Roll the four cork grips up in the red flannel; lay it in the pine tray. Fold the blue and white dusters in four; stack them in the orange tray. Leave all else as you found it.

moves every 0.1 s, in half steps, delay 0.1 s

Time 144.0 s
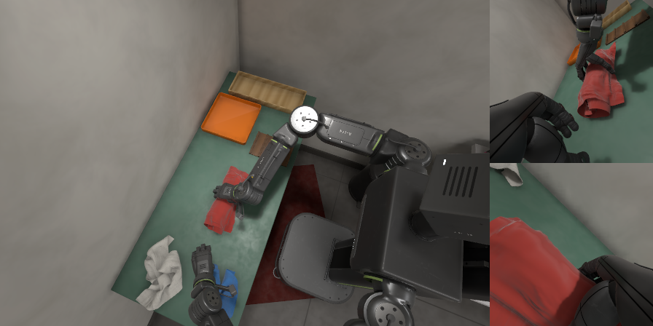C567 R483742311500600500407500537072t514495604i517580605m503579605r489579602l477576591e547670353 L471725257495598520522520405027t513481604i518441605m504441605r490441602l477439592e519672169

R494504501e508480518
R494502499
R494498499
R496494499
R496492501
R496490501
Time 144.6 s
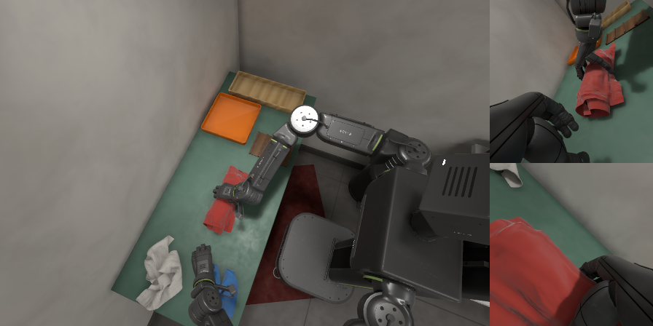C567 R483742311500600500407500537070t514497604i517580605m503578605r489579602l477577591e547669353 L471725257495598519522520405027t513481604i518441605m504441605r490441602l477439592e519672169

R496488501
R496484501t500519500m500497500
R495478503r500497500
R497474503t501515499i500490500m500497500r500497500l500498500
R497470503t501512498i500490499m500494500r500497500l500494500
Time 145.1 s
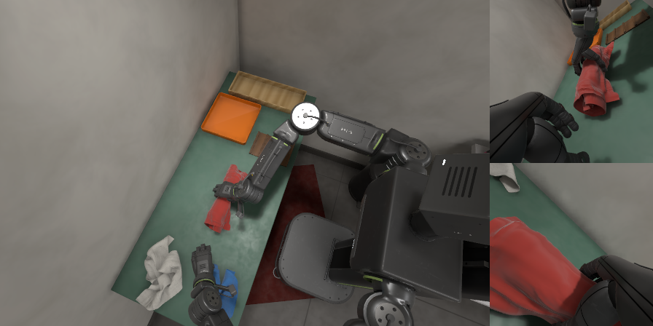C567 R483738311500600500407500537049t513512605i517571606m503575605r489576602l477575592e547667354 L471725257495598519522520405027t513481604i518441605m504441605r490441602l477439592e519672169

R499470504t501513497i500489498m500493499r500497500l500493500
R497474503t501514497i500488498m500493499r500497500l500493500 L495504497
R496480501t500510498i500491499m500494499l500492500
R496488501t500507499i500494500m500496500
Rt499504499r500499500l500494500
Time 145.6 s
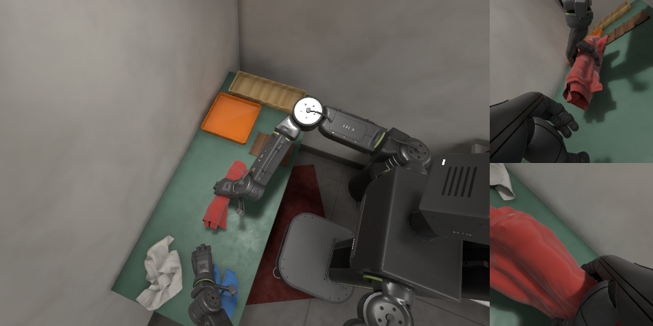C567 R483732312500600500407500537037t514515604i518564604m503566604r489572602l477567592e548663356 L471725257495598520522520405027t513481604i518441605m504441605r490441602l477439592e519672169

Rt499504500
Rt499503500i500498501l500496500
Rt499503500
Ri500499500m500501501
Rt499503500
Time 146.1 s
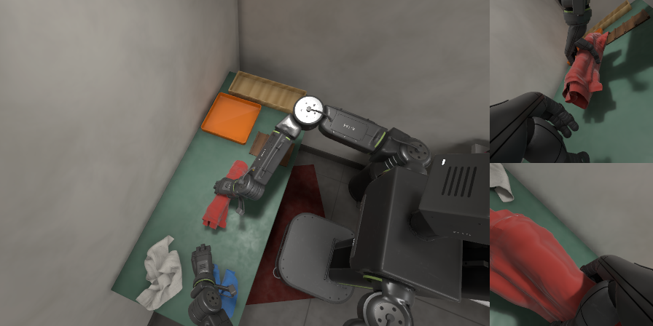C567 R484731312500600500407500537039t514512605i517563606m503564605r489571602l477562592e548663356 L471725257495598519522520405027t513481604i518441605m504441605r490441602l477439592e519672169

hold
hold
hold
Rt499506499i500498500m500499499
Rt500511498i500496499m500498499r500499500
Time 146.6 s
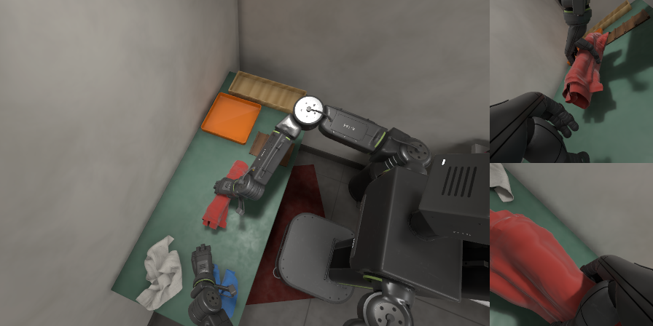C567 R484731312500600500407500537040t513511605i517562605m503565606r489571602l477561592e548663356 L471725257495598519522520405027t513481604i518441605m504441605r490441602l477439592e519672169

Rt500515498i500494499m500497499r500498500
Ri500494499
hold
Ri500494499m500499500r500498500l500497500
Rm500499500
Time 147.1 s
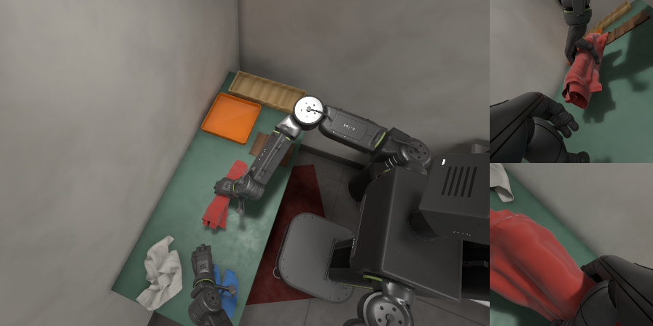C567 R484731312500600500407500537036t514513605i517561605m503562604r489569602l477562592e548663356 L471725257495598519522520405027t513481604i518441605m504441605r490441602l477439592e519672169

Rt500513498
Ri500494500m500499500r500499500
Rt500513498r500499500
hold
Ri500493499m500499500r500499500l500497500
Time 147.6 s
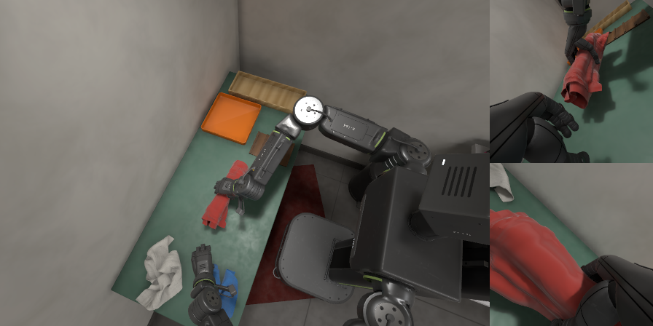C567 R484731312500600500407500537034t514514605i518561605m504561604r489567602l477561592e548663356 L471725257495598519522520405027t513481604i518441605m504441605r490441602l477439592e519672169

Rt500514497r500499500
hold
R496500501500502500500r500499500l500499500
R499490506500504500500r500499500
R501476515500506500500e519466530
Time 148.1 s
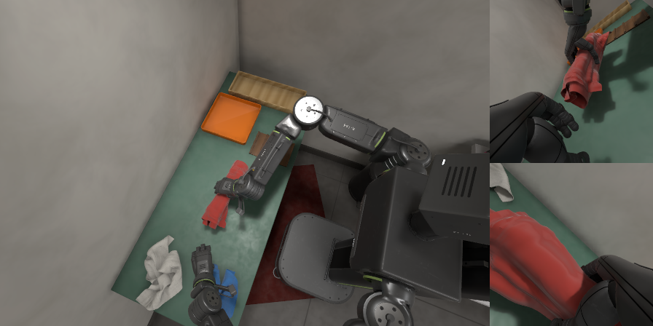C567 R484730313500600500407500537033t514515604i518560605m504560604r489566602l477561592e548663356 L471725257495598519522520405027t513481604i518441605m504441605r490441602l477439592e519672169

R505458522500510500500r500499500
R508450533502514500500r500499500e531444541
R514452545502518499500e534434539
R518462562502522499500r500499500e542436547
R523476576502528500500r500499500e550446556
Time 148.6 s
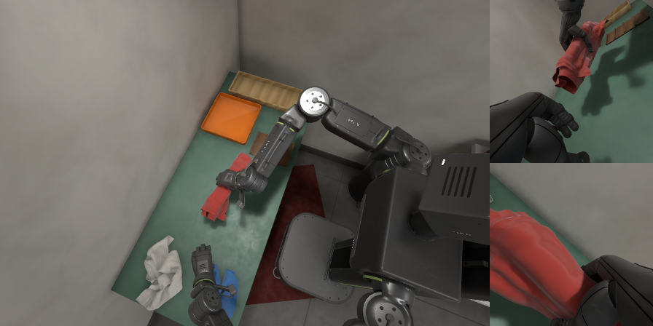C567 R486722319500600500411499545032t514515604i518560605m504560604r489565602l477561592e551656360 L471725257495598520522520405027t513481604i518441605m504441605r490441602l477439592e519672169

R527486589502530500500r500499500e554450557
R530492596502532500500r500499500e560452558
R531494598502532500500r500499500e562460558
R531496598504534501500r500499500e564472559
R533496599504534501500r500499500e566482559
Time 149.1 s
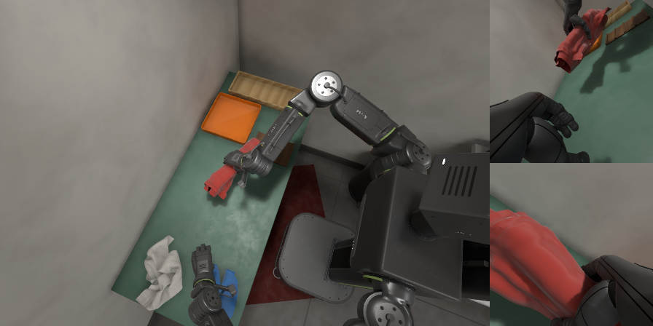C567 R492718338498600501422498563032t514515604i518560605m504560604r490563602l477561592e558648367 L471725257495598520522520405027t513481604i518441605m504441605r490441602l477439592e519672169

R531496598504534501500r500499500e568486558
R531494600504532501500r500499500e571486557
R531494598502532500500r500499500e573488555
R533494599504532501500r500499500e573490553
R533494599504534501500t500513498r500499500e570482544
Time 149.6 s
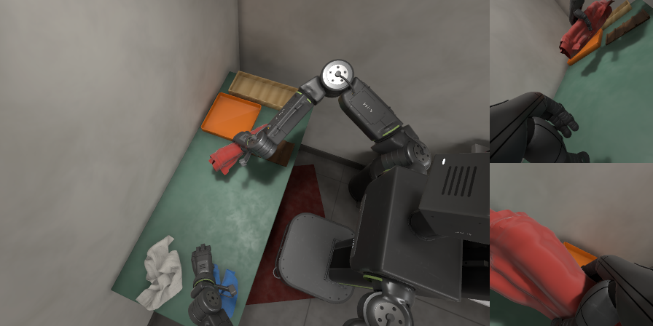C567 R499717358498600503439496579032t514515604i518560605m504560604r490562602l477561592e567646376 L471725257495598520522520405027t513481604i518441605m504441605r490441602l477439592e519672169

R533496601504534501500r500499500e567474537
R531496598504534501500r500499500e566476535
R531496598504534501500r500499500e566484535
R532498596504534501500r500499500e566494535
R532502596504534501500r500499500e564502534
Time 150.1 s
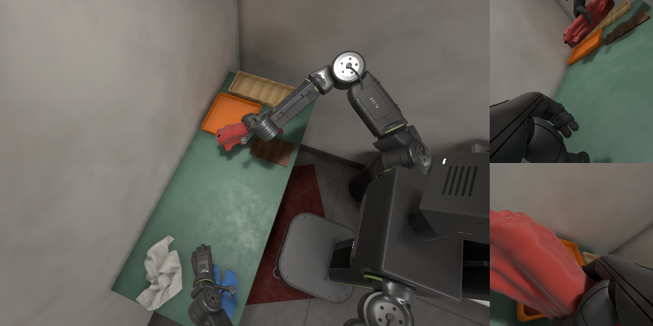C567 R507715379498600506460493591032t514515604i518560605m504560604r490560602l477561592e575644381 L471725257495598520522520405027t513481604i518441605m504441605r490441602l477439592e519672169

R532504594504532501500r500499500e558504531
R533508593506532499500r500499500
R533508593506532499500r500499500
R533510593506534499500r500499500
R531510592506534499500r500499500
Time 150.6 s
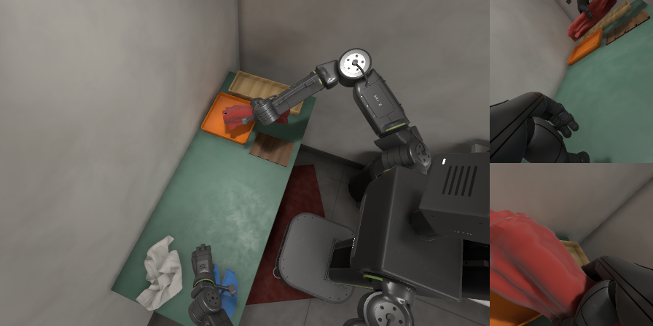C567 R514716398499600509482491598032t514515604i518560605m504560604r490559602l477561592e582645385 L471725257495598520522520405027t513481604i518441605m504441605r490441602l477439592e519672169

R533512593506534499500e540512520
R533512593506534499500r500499500e535508517
R533510593506532499500
R531510592506532499500i500493499r500499500
R531510592506532499500
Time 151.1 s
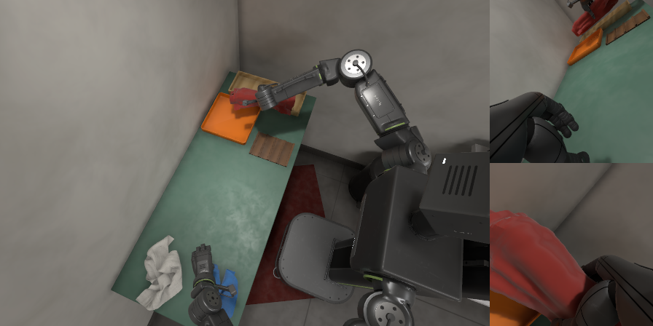C567 R521718417501599513506487599032t514515604i518560605m504560604r490557602l477561592e585648387 L471725257495598520522520405027t513481604i518441605m504441605r490441602l477439592e519672169

R531510592506534499500m500499500r500499500
R529510590506532499500
R527514581509530498500r500499500
R524516568509524498500
R518520554509520498500r500499500
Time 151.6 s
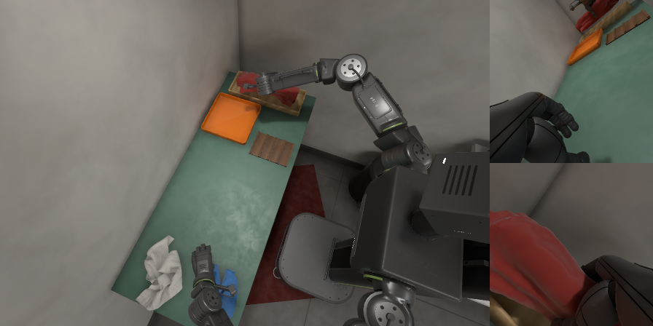C567 R528720436505599516528483595032t514515604i518560605m504559604r490556602l477561592e584653388 L471725257495598519522520405027t513481604i518441605m504441605r490441602l477439592e519672169

R512522542507514498500t500514498
R509524531507510498500r500499500
R505524522507506498500
R501528511507504498500
R497526503507502498500i499493499r500499500
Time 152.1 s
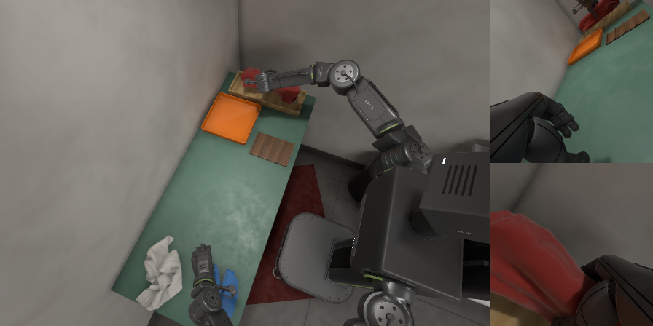C567 R531725443508598520535479591031t513516604i518560605m504559604r490555602l477561592e581658387 L471725257495598519522520405027t513481604i518441605m504441605r490441602l477439592e519672169

R496524499m500499500
R496518499i500493499
Rt500511498i500493499m500498500
hold
hold
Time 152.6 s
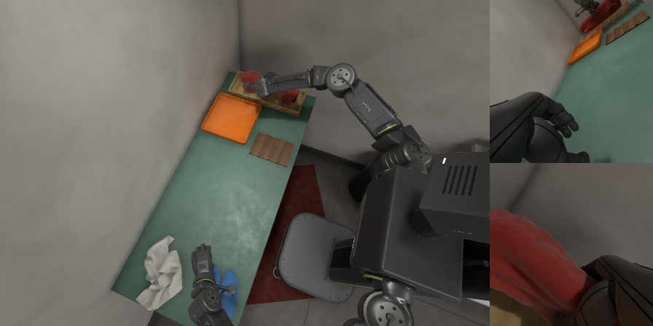C567 R531728444509597522536476590026t513520604i518558605m504558604r490555602l477560592e580660386 L471725257495598519522520405027t513481604i518441605m504441605r490441602l477439592e519672169

Ri500492499
hold
Rm500499500
Rt500512498
hold
R496500501
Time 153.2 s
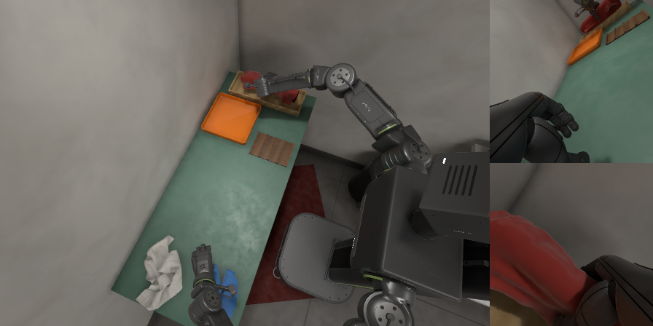C567 R531728444509597522536476590026t513519604i518558605m504557605r490555602l477560592e580660386 L471725257495598519522520405027t513481604i518441605m504441605r490441602l477439592e519672169

hold
hold
Ri500491498
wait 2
R498502501m500498500
R499504504
R501506506502498500500
R501508511502496500500
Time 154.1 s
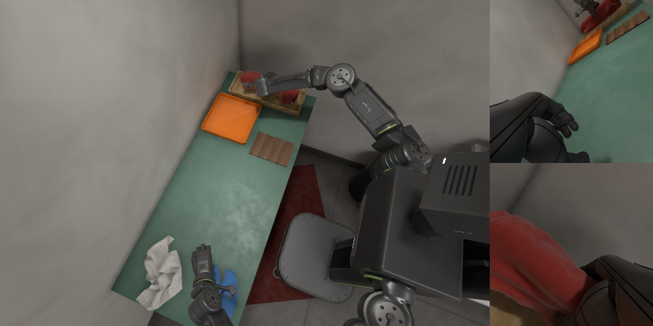C567 R531728444509597522536476590025t513519604i518558605m504557605r490555602l477560592e580660386 L471725257495598520522520405027t513481604i518441605m504441605r490441602l477439592e519672169

R501508511
R501508513500496498500
R501508513500496498500
R501508513500494500500
R501510511
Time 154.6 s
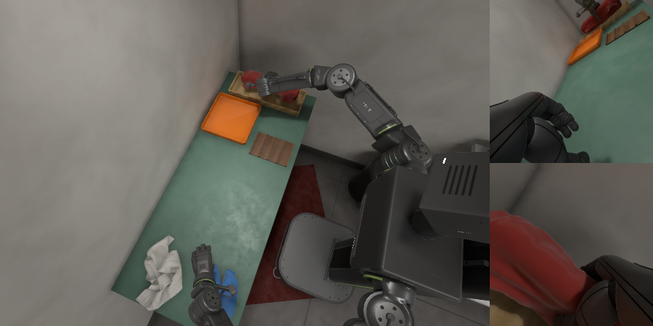C567 R532730446509597523534475591025t513519604i518558605m504557605r490555602l477560592e580661387 L471725257495598520522520405027t513481604i518441605m504441605r490441602l477439592e519672169

R502512509500496500500
R501514506
R497514503
R498514501
R496514501
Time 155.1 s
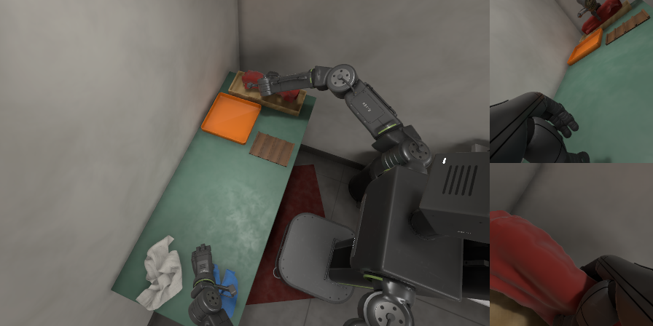C567 R533732448508597523531476592025t513519604i518558605m504557605r490555602l477560592e581662387 L471725257495598520522520405027t513481604i518441605m504441605r490441602l477439592e519672169

R498514501
R496514501
R498514500
R496512499
R496512499
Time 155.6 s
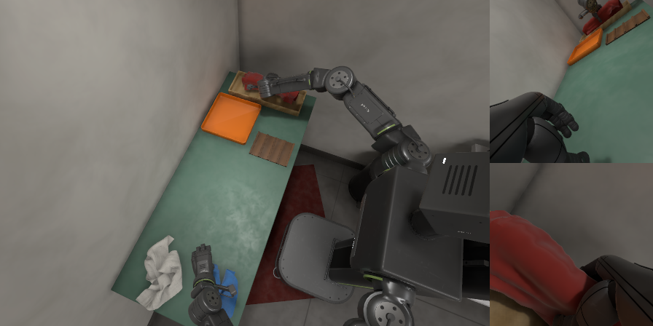C567 R533734448508597523531476592025t513519604i518558605m504557605r490555602l477560592e580664387 L471725257495598519522520405027t513481604i518441605m504441605r490441602l477439592e519672169

R496510499
R496502499
R496502501
hold
hold
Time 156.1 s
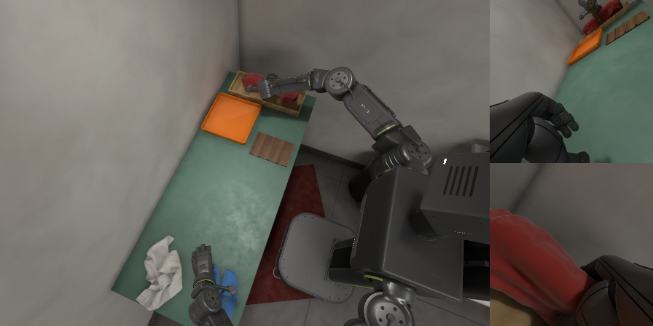C567 R533735448508597523531475592025t513520604i518558605m504557605r490555602l477560592e580664387 L471725257495598520522520405027t513481604i518441605m504441605r490441602l477439592e519672169

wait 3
Rt500510498i499494499m500500499r500500499l500501500
R496504499t500501499i499502500m500506500r500506500l500505501
R496506499t500492500i500509500m500511500r500511500l501507500
Rt500489500i500511500m500511500r500511500l500509500
R497506497t500489500i500509500m500507500r500509500
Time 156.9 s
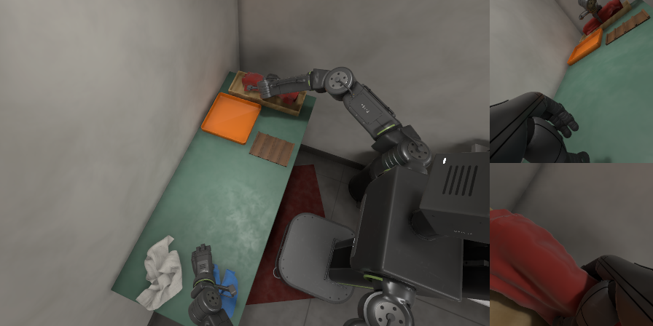C567 R533735448508597523531476592036t513516604i518564605m504565605r490564602l477566592e580664387 L471725257495598520522520405027t513481604i518441605m504441605r490441602l477439592e519672169

R495506497t500495500i500504500
hold
R495506497
R495506497
hold
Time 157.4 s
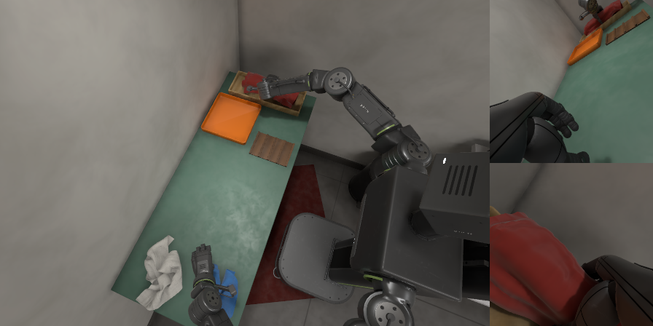C567 R533736447508597523531476592049t513508604i518570605m503570605r490570602l477572592e580665387 L471725257495598520522520405027t513481604i518441605m504441605r490441602l477439592e519672169

R497506497
R497504497
R497504497
hold
hold
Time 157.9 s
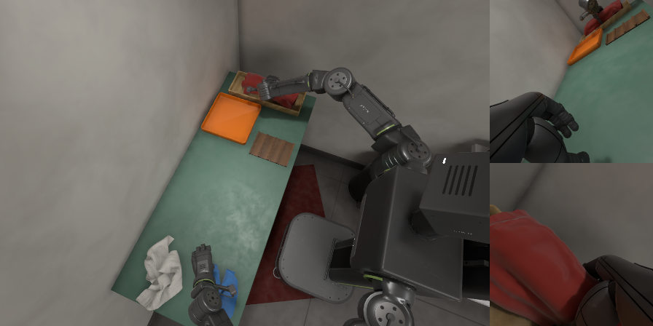C567 R532736446508597523531476592049t513508604i518570605m503570605r490570602l477572592e580665387 L471725257495598520522520405027t513481604i518441605m504441605r490441602l477439592e519672169

hold
Rt500495500i500505500m500506500r500506500l501503500
R496504499t500489500i500511500m500512500r500511500l500508498
R496504499498500500500t500487500i500513500m500513500r500512500l500509497
R495504497m500509500r500509500l499508496
R495504497
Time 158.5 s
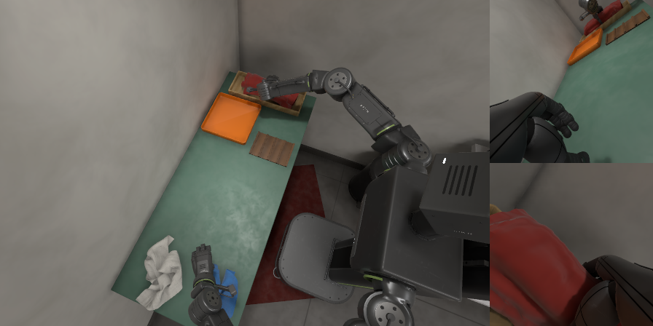C567 R532736446508597523531476592070t513498604i518580605m503580605r490580602l477579590e580665387 L471725257495598520522520405027t513481604i518441605m504441605r490441602l477439592e519672169

R495506497498500501500
R495506497
R495506497
R495504497
R495504497498500500500
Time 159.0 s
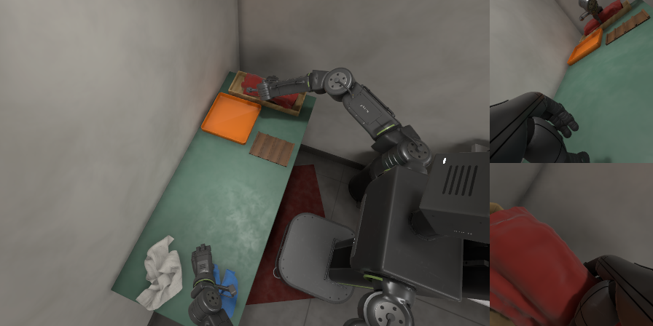C567 R532737445507597521531477592078t513494604i518584605m503584605r489585602l477581589e580665387 L471725257495598520522520405027t513481604i518441605m504441605r490441602l477439592e519672169

R495504497
R495506497498500501500
R495506497498500501500
R495506497
hold
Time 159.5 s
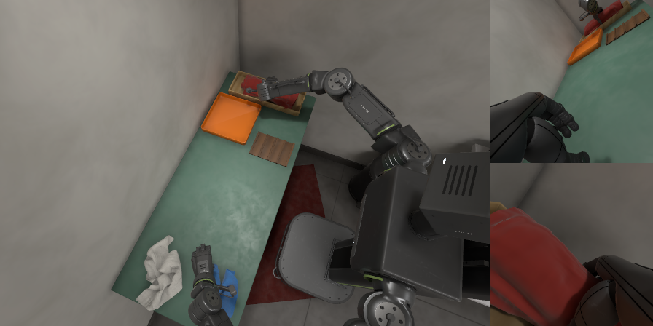C567 R532737445507598520531479593078t513494604i518584605m503584605r489585602l477581589e580665387 L471725257495598520522520405027t513481604i518441605m504441605r490441602l477439592e519672169

hold
hold
hold
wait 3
R498494500498500500500
R498486500
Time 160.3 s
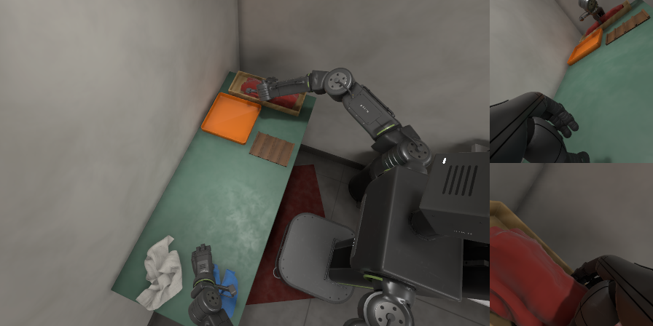C567 R531738444506598520531479593078t513494604i518584605m503584605r489585602l477581589e580665387 L471725257495598520522520405027t513481604i518441605m504441605r490441602l477439592e519672169

R496474499496500501500
R496464499493500502500
R496458499493500502500
R496456499491500502500
R496456493491494502500
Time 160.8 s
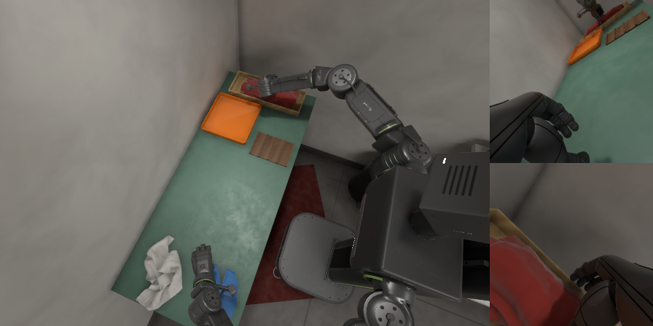C567 R531732444505599516532483593078t513494604i518584605m503584605r489585602l477581589e582662388 L471725257495598520522520405027t513481604i518441605m504441605r490441602l477439592e519672169

R496456484491488502500
R495458472491480502500e565460520
R495460464491472502500e569462521
R495462455490468500500
R493462453490466500500
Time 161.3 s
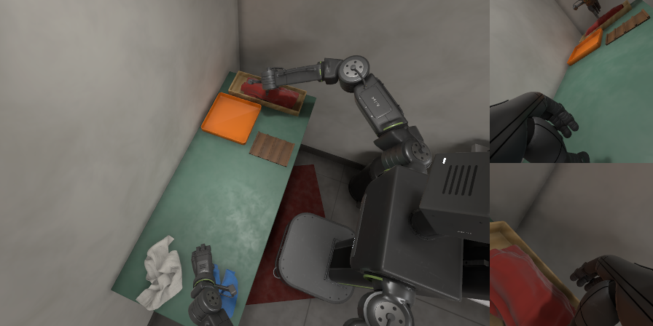C567 R531723440503599511523489597078t513494604i518584605m503584605r489585602l477581589e589656390 L471725257495598520522520405027t513481604i518441605m504441605r490441602l477439592e519672169

R492466451492464500500
R492474449492464500500
R491482444494462501500
R490488442496462499500
R489492437496460499500
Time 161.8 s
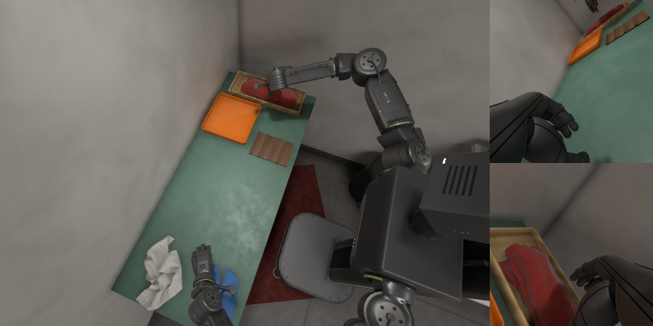C567 R530716430500600506498494600078t513494604i518584605m503584605r489585602l477581589e599652393 L471725257495598520522520405027t513481604i518441605m504441605r490441602l477439592e519672169

R489492437496460499500
R489494437496460499500e560498507
R491494438498460500500
R491494438499458498500
R489494437499458498500
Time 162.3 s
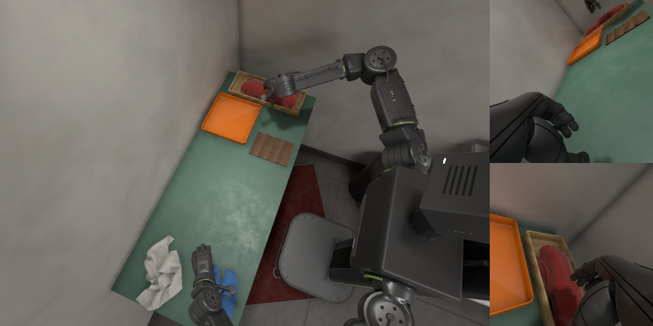C567 R529714417499600504470496595078t513494604i518584605m503584605r489585602l477581589e606651394 L471725257495598520522520405027t513481604i518441605m504441605r490441602l477439592e519672169

R489494437497458497500e556518506
R489494437496460499500
R489494437496460499500
R489494437498460500500
R491494438499460498500
